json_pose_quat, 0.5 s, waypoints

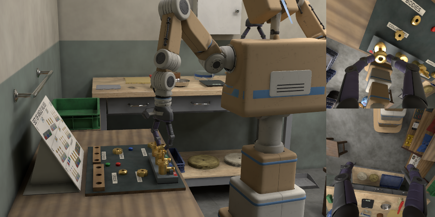R 393 -114 452, 0 0 -100, 0 100 0, 126, tips 0 -74 146, 0 74 147. L -160 548 147, 0 0 -100, 93 37 0, 25, tips 0 21 145, 0 -20 145. Base. Camera -1484 967 609, 93 -29 -23, -30 -95 1
{"right": {"position": [0.393, -0.114, 0.452], "rotation": [0.001, 0.000, -1.000, 0.001], "gripper": 0.126, "thumb": [0.000, -0.074, 0.146], "index": [0.000, 0.074, 0.147]}, "left": {"position": [-0.160, 0.548, 0.147], "rotation": [0.002, 0.561, 0.828, 0.000], "gripper": 0.025, "thumb": [0.000, 0.021, 0.145], "index": [0.000, -0.020, 0.145]}, "base": [0.000, 0.000, 0.000]}

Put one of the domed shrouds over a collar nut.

{"right": {"rotation": [0.001, 0.000, -1.000, 0.002]}, "left": {"position": [-0.161, 0.548, 0.136], "gripper": 0.010, "thumb": [0.000, -0.004, 0.134], "index": [0.000, 0.016, 0.126]}}
